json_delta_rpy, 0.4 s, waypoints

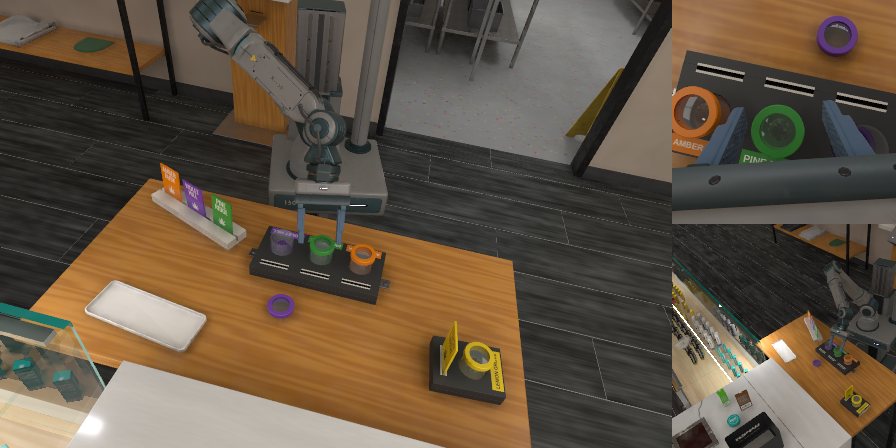R 502 -3 98, 53 0 -85, 2 -100 1, 68. Camera 1151 -70 748, -72 11 -68, 6 99 10

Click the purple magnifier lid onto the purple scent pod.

{"arm": {"position": {"x": 74.5, "y": -56.8, "z": -16.5}, "rotation": {"roll": 0.4, "pitch": -0.8, "yaw": -11.4}}}
